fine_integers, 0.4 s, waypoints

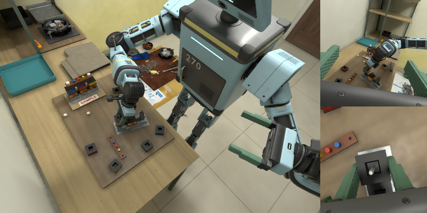R 467 -123 917, 35 -11 -93, -30 -95 0, 46. L 343 313 1305, 33 -94 -7, -94 -33 -1, 110. Base. Camera 683 326 1709, -44 -40 -81, -76 64 10
46730,-12279,91727,29974,-4583,5663,4578,34282,31261,130546,15092,-10812,14211,11000,0,0,0

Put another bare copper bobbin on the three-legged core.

46679,-12253,90726,30023,-4372,5663,3470,34235,31286,130506,15031,-10906,14368,11000,-18,-18,0
